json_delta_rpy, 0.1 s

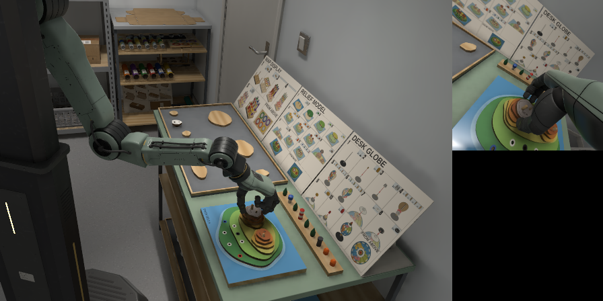R 123 -613 93, 1 1 -100, 41 -91 0, 50, tips 20 22 149, 31 91 150, 8 90 150, -13 50 73. Base. Camera -837 -657 904, 83 13 -54, 21 -97 8

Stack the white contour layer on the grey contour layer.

{"arm": {"position": {"x": 1.5, "y": 1.6, "z": 5.7}, "ring": {"ring_x": 0.0, "ring_y": -0.2, "ring_z": 1.0}}}
